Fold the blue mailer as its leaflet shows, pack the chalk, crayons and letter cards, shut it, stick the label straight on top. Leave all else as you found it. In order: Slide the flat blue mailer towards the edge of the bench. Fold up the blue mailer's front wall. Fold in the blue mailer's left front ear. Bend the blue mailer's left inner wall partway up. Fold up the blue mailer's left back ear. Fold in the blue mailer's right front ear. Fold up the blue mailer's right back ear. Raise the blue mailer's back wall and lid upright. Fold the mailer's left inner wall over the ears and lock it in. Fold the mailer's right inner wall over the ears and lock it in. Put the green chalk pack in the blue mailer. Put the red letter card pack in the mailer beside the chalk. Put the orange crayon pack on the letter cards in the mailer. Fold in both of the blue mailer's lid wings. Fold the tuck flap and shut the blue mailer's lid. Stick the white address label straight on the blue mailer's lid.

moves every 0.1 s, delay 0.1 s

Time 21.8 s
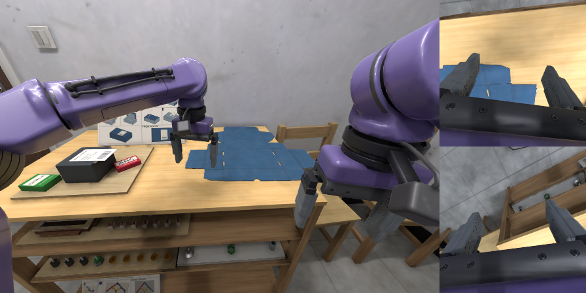C529 R544557290500600500402500522094e606527239 L481564344500600500402500521094e423523286 E513529

hold
R500499500 L500499500
R500496500e500497500 L500496500e500497500
R500493500e500493500 L500493500e500493500
R500489500e500488500 L500488500e500488500
R500485500e500484500 L500485499e500484500
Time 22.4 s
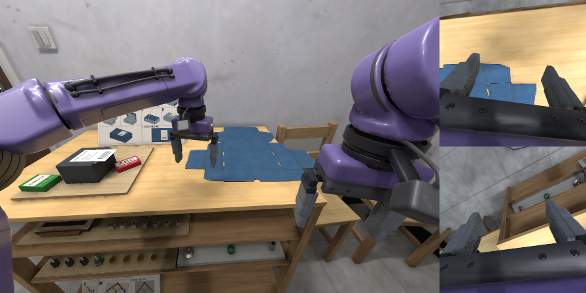C529 R544557290500600500402500522094e606527238 L481564344500600500402500521094e423523286 E513529

R500480500e500480500 L500481500e500480500
R500477499e500477500 L500477500e500477500
R500473499e499475500 L500473500e501475500
R500470500e498473499 L500470499e502474499
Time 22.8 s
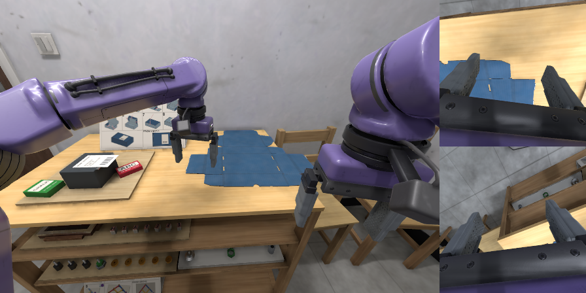C529 R544557290500600500402500522094e606527238 L481564344500600500402500521094e423523286 E513529

R500471500e498473499 L500471500e501474499
R500473500e499474499 L500473500e501474500
R500475500e500475500 L500475500e500475500
R500476500e500476500 L500476500e500475500
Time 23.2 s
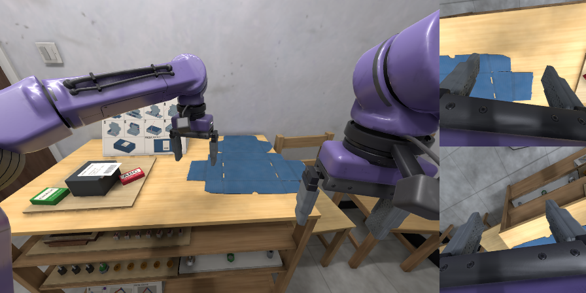C529 R544555290500600500402500522094e605527238 L481562344500600500402500521094e423522286 E513529

R500476500e500476500 L500476500e500476500
R500475500e500476500 L500475500e500476500
R500476500e500476500 L500476500e500476500
R500475500e500475500 L500475500e500476500
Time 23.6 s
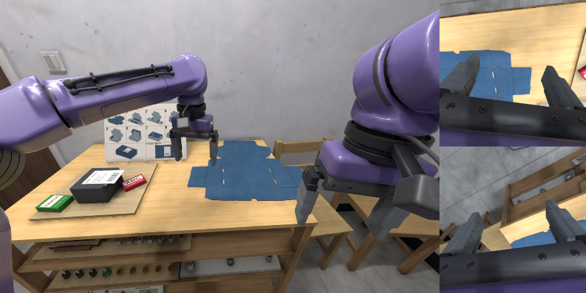C529 R544555290500600500402500522094e605526238 L481562344500600500402500521094e423521286 E513529

R500476500e500476500 L500476500e500476500
R500476500e500476500 L500476500e500476500
R500477500e501476500 L500477500e500476500
R500475500e500475500 L500475500e500475500
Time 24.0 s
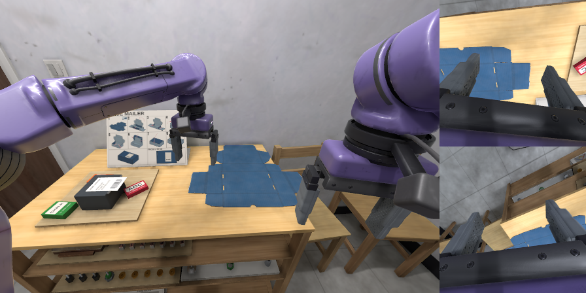C529 R544555290500600500402500522094e605527238 L481562344500600500402500521094e423522286 E513529

R500475500e500475500 L500475500e500475500
R500475499e500475500 L500475500e500475500
R500476499e501476500 L500476499e499475500
R500475500e500475500 L500475500e500475500
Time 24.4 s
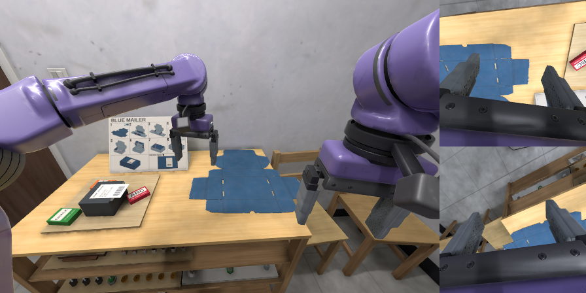C529 R544555290500600500402500522094e605527238 L482562344500600500402500521094e423522286 E513529

R500475500e500475500 L500475500e500475500
R500475500e500475500 L500475500e500475500
R500475500e500475500 L500475500e500475500
R500475500e500475500 L500475500e500475500
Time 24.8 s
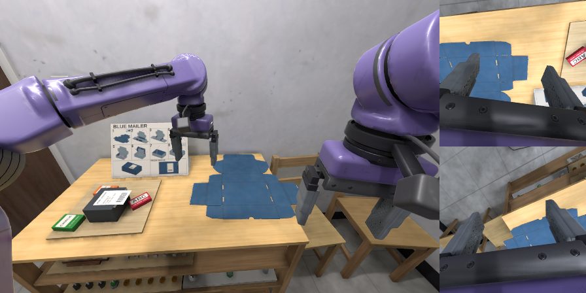C529 R544555290500600500402500522094e605526238 L482563344500600500402500521094e423521286 E513529

R500474500e500475500 L500474500e500475500
R500475500e500475500 L500475500e499475500
R500475500e500475500 L500475500e499475500
R500475500e500475500 L500475500e500475500
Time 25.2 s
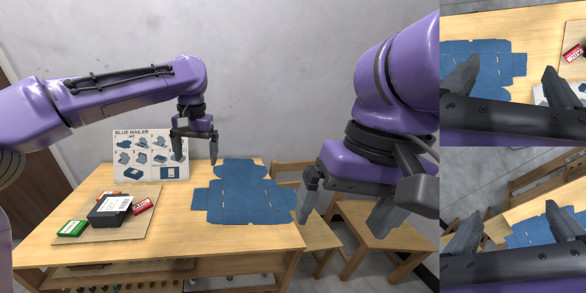C529 R544555290500600500402500522094e605526238 L482562344500600500402500521094e423521286 E513529

R500475500e500475500 L500475500e500475500
R500475500e500475500 L500475500e500475500
R500475500e500475500 L500474499e500475500
R500476500e500475500 L500475499e500475500
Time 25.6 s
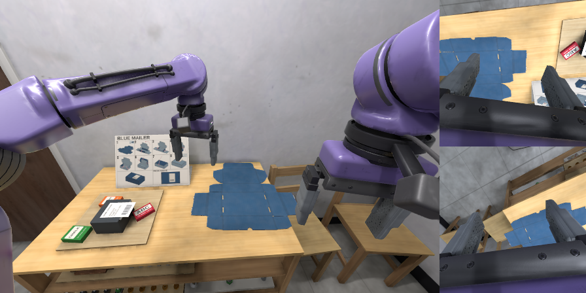C529 R544555290500600500402500522094e605526238 L482562344500600500402500521094e423521286 E513529

R500476500e500475500 L500476500e500475500
R499475499e500475500 L500476500e500475500
R500474500e500475500 L500475500e500475500
R500475500e500475500 L500475500e500475500
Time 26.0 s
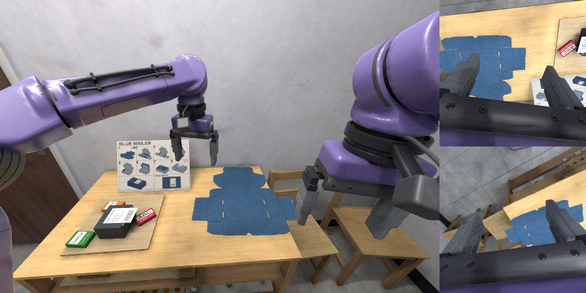C529 R544555290500600500402500522094e605526238 L482563344500600500402500521094e423521286 E513529

R500475500e500475500 L500475500e500475500
R500477499e501476501 L500477500e499476500
R500480500e502478501 L500480500e498477501
R500484500e503481502 L500484500e497480501
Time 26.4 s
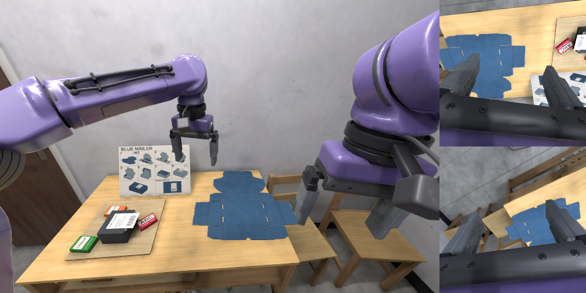C529 R544556290500600500402500522094e605526238 L482563344500600500402500521094e423521286 E513529

R500488500e502486501 L500488500e498485501
R500492500e501492500 L500492500e499491500
hold
hold
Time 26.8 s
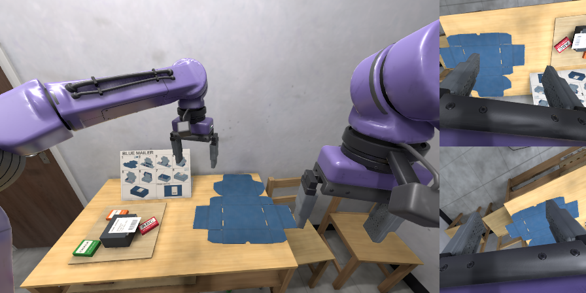C529 R544557290500600500402500522094e606528239 L482564344500600500402500521094e423523286 E513529

hold
B501500501
B510500508
B524500519
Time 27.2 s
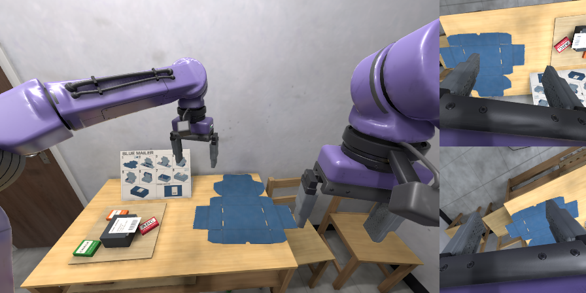C529 R544557290500600500402500522094e606528239 L482564345500600500402500521094e423523286 E513529

L499501503 B540501532
R500502509 B551502541
B558502546
B559502545
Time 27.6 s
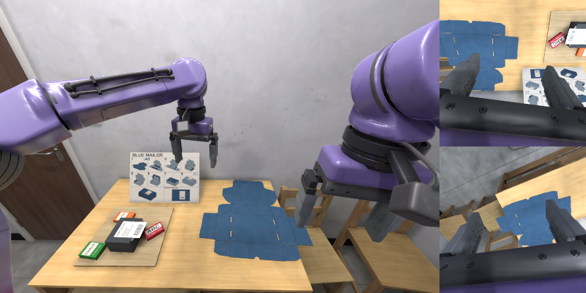C529 R544557290500600500402500522094e605528234 L481564344500600500402500521094e423523285 E513529

R498499499 B554502542
B544502536
B529501523
B513500509
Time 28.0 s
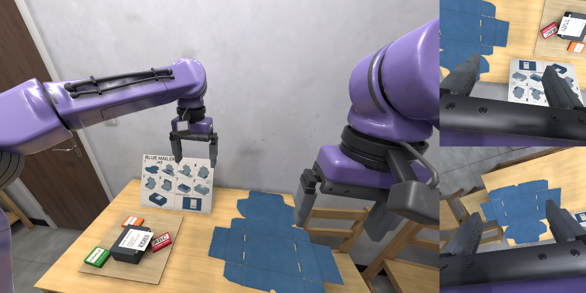C529 R544557290500600499402500522094e605527235 L481565344500600500402500521094e423523284 E513529

R501498494 L501497495
hold
hold
hold
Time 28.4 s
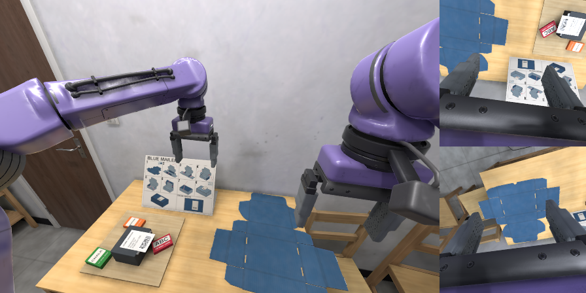C529 R544557290500600500402500522094e606528240 L482564345500600500402500521094e423523287 E513529

hold
hold
hold
hold
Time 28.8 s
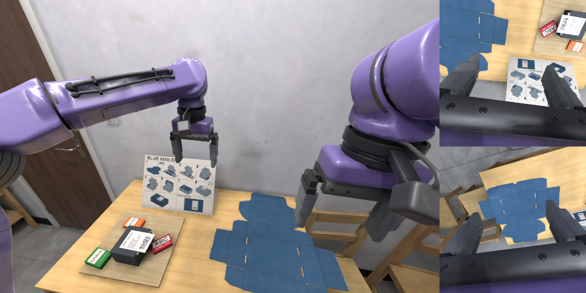C529 R544557290500600500402500522094e606527238 L482564344500600500402500521094e423523286 E513529

E500502
E497518
E492545
E487569
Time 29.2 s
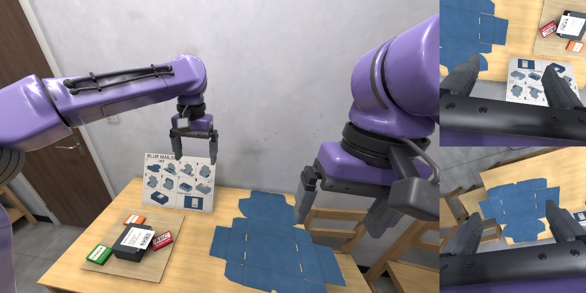C531 R544556290500600500402500521094e606527239 L481563345500600500402500521094e422522286 E512531

E486575
E489558
hold
hold
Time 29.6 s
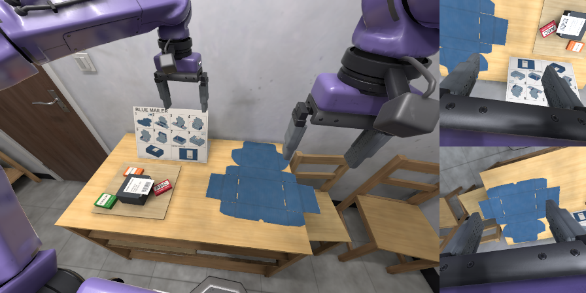C547 R540550296500600500401500516094e605520248 L475557347500600500401500516094e419516285 E509547

hold
hold
hold
hold
R512520512501492498460 L506524506502510502460
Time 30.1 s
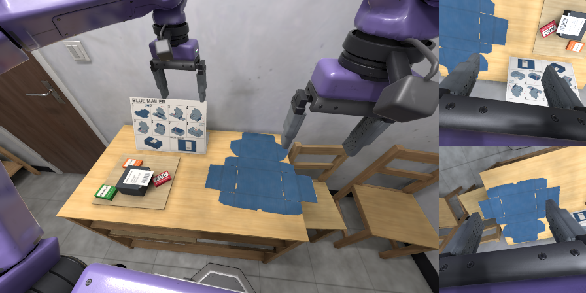C548 R540550296500600500401500516094e605520249 L474557347500600500401500515094e419515285 E509548

R524541524502483497460 L512548513504520503460
R534557534503477496460e528542521 L516568519505528504460e496524527
R537559537504476496460e528546520 L519570522506529504460e498527529
R536559536504476495460e525547517 L518569521506529504460e500529529
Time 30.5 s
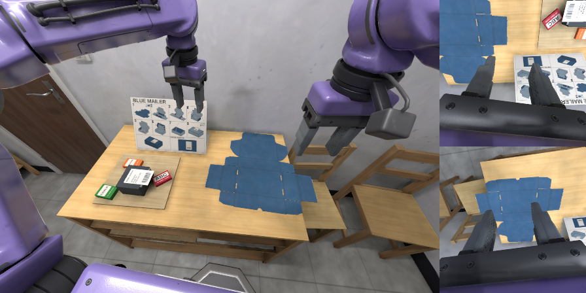C548 R549564304503600503400503496033e613532255 L478573352497600505408495538033e419522293 E509548

R534558533504476495483e522546512 L517567518506529504482e504529528
R533557532504476495500e519546509 L516567517506529504500e506531527
R534557533504476495500e517545505 L516568518507529504500e507533526
R535558535504476495500e515544502 L517569519507528504500e509534525
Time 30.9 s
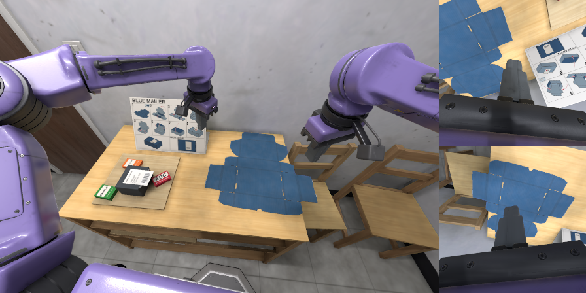C548 R561585317507599509406510467000e621549259 L485598358495599513428487568000e421533303 E509548

R536559535504476495500e513542499 L518569520506528504500e510536523
R535558535504476495500e511540497 L517569519506529504500e513537522
R535558534505476495500e508537496 L517568519506529503500e514539520
R534557534505476495500e506534496 L516568519507529503500e515541518
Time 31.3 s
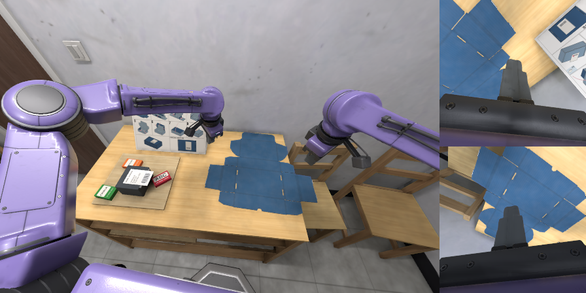C548 R572604327509599514419516444000e624560258 L490620364495598521452480586000e424543309 E509548

R534558534505476495500e504531496 L516568520507529503500e517543516
R535558535504476495500e502528498 L515569521507529504500e517546513
R535558535504476495500e500526500 L514569522506528504500e519546510
R535558535505476495500e498524502 L512568524506525504500e521549507
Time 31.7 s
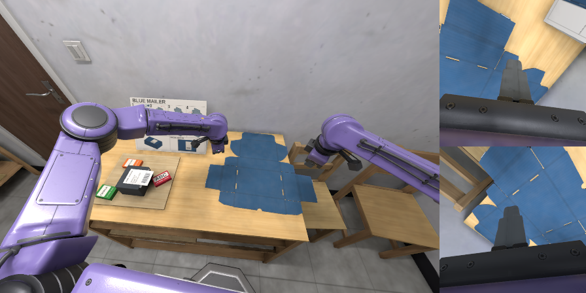C548 R586627341509597523443524421000e625574258 L496648372501596530491471595000e432563316 E509548

R533558535505476495500e496524505 L510566525505520503500e524550503
R532559535505476495500 L506560523504512501500e524548501
R529561535505477495500 L503551519502505500500e523542498
R524563535504481496500 L501538513
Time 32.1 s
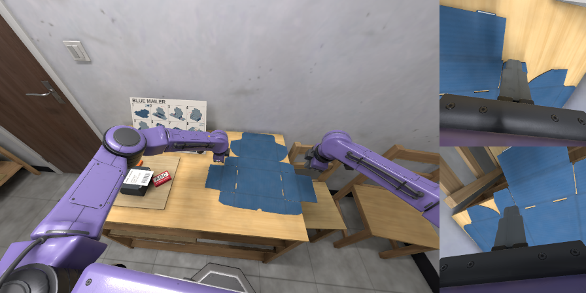C548 R597646352507595529467530410000e624581260 L500668380504594533513467593000e438576317 E509548

R518563533503487498500 L501527506
R511558528502493499500 L500514502
R506550521e476525520 L499506500
R501538513
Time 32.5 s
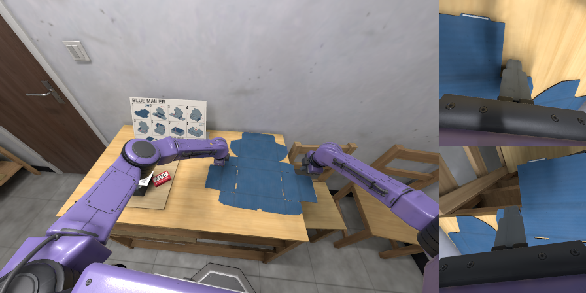C548 R604669364505594532486533407000e617590268 L500679383505594534514466593000e443585316 E509548

R500528507
R499515504
hold
hold
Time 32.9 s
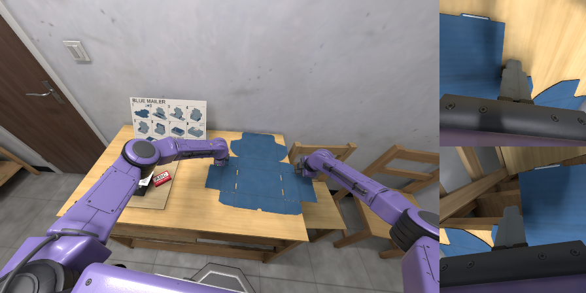C548 R605681367505594533486534407000e611596272 L500679383505594534514465593000e444585316 E509548

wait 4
R500500501
hold
hold
hold
R498500497 L499502497
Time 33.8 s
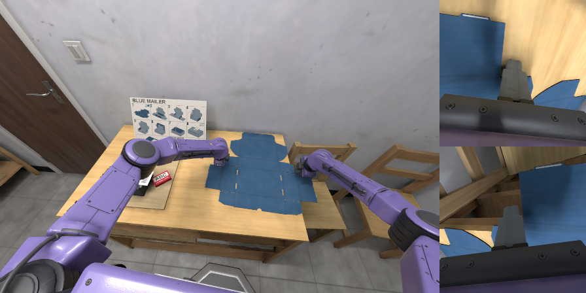C548 R605680367505594534486534407000e611596272 L500679383505594534514465593000e444585316 E509548

R496500493 L500500492
R495499485 L499500483
R495499477 L497500474
R495499471 L495500470e484488502
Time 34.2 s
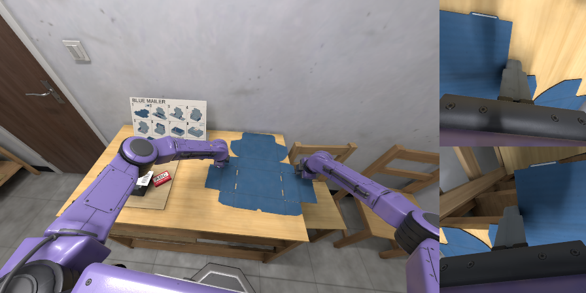C548 R603680364505594534486534407000e613595270 L500679379505594534514465593000e442583316 E509548

R495500469 L495500469
R495500470500500500500e516497477 L495500470
R496500471 L495500471
R497500475 L496500474
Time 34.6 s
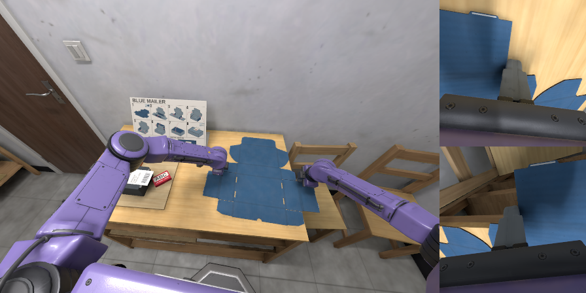C548 R601680352505594534486534407000e621593260 L498680367505594534514465593000e436577317 E509548

R498500481 L496500481
R502499493 L495499494
R507496503 L494496506
R508489507 L495489509
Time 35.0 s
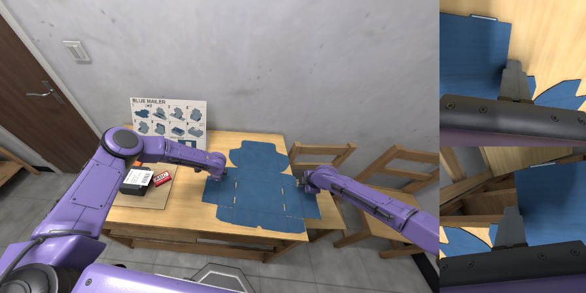C548 R602680348505594534486534407000e623592258 L497679363505594534514466593000e434575317 E509548

R504481505 L498481506e492491500
R501476501 L499475501
R499475499 L500475499
R500483500 L500483499
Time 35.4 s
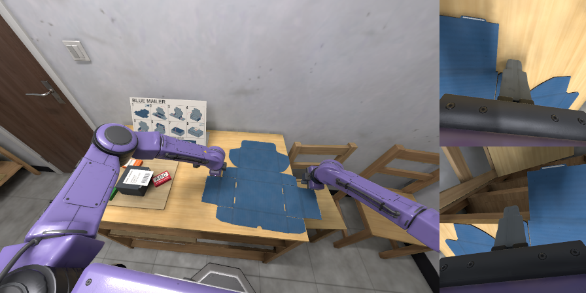C548 R603672349505594534486534407000e624588257 L496671365505594534514466593000e432571317 E509548

R500492500
hold
hold
hold
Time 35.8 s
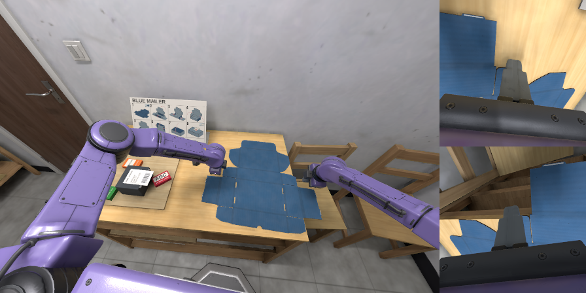C548 R603670349505594534486534407000e624588256 L496669365505594534514466593000e431569317 E509548

hold
hold
hold
R500501499
hold
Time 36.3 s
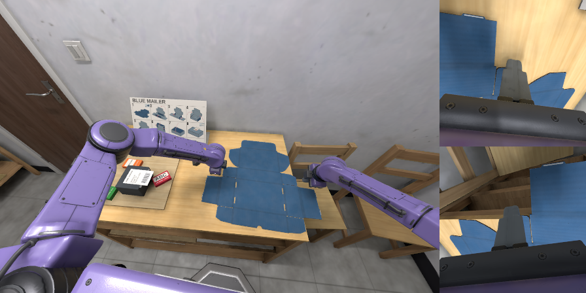C548 R603670349505594534486534407000e624588256 L496669365505594534514466593000e431569317 E509548

R500500499
hold
hold
R479500500495500502540 L510500480497500501500
R458500499489499504540e487505522 L520500459494500501500e510496501
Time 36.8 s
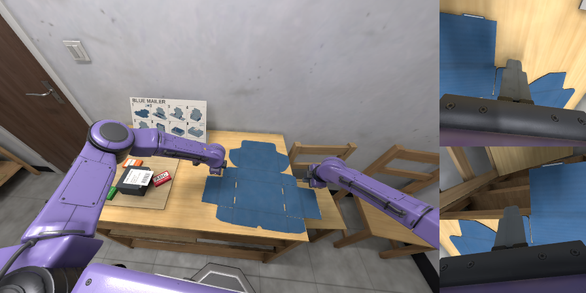C548 R603670349505594534486534407000e624588257 L496669364505594534513466593000e432569317 E509548

R441500499485499506540e481506531 L529500443492501501500e516495502
R439500498485499506540e477507533 L529501441491501501500e519497500
R438500498485499506540e474505534 L530501440491500501500e523497500
R439501498485499506524e471505534 L530501440491500502500e525499500
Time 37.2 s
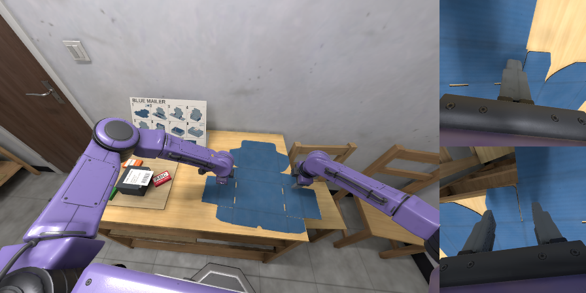C548 R583670348498599517485517403080e616590268 L506670345504597525515475596000e438567317 E509548

R440503499487500505500e470506531 L530501440491500502500e527500500
R444508498491500504500e471508527 L530501440491500501500e528502498
R460516499495500502500e477510518 L530501441491500501500e529503497
R478524499e484512509 L529502440491500501500e530505496
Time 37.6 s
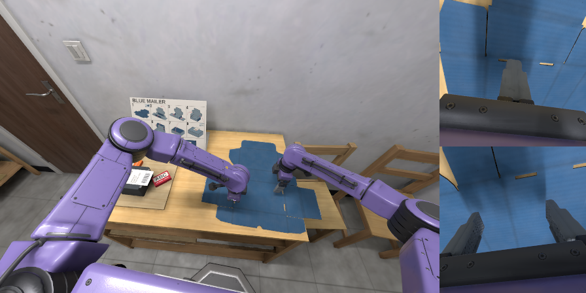C548 R564672348493600503485502401094e608592277 L516670326502599515515484598000e446567317 E509548

R494525499 L530503441491500501500e533506494
R499522500 L529506442491500501500e532510493
R501514500 L526517450493500501500e532517492
L520527460495500501500e528524491
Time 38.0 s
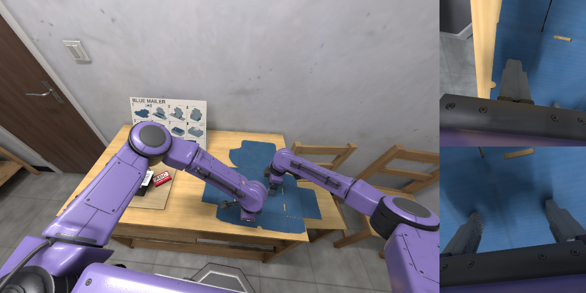C548 R559679348492600501485500401094e603595279 L526671305501600505515495599000e457569315 E509548

L512524478497500500500
R500509499500500501500 L506513491
hold
hold
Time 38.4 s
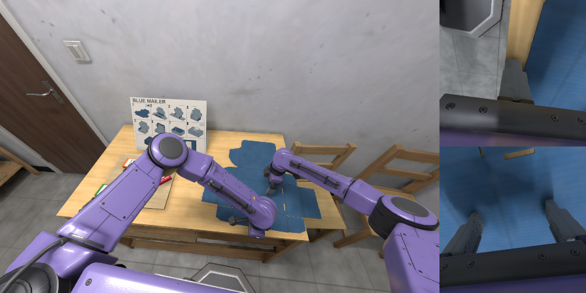C548 R559679348492600501485500401094e603595280 L532678295500600500515500599000e465576313 E509548

L500500502
hold
hold
L501500503
hold
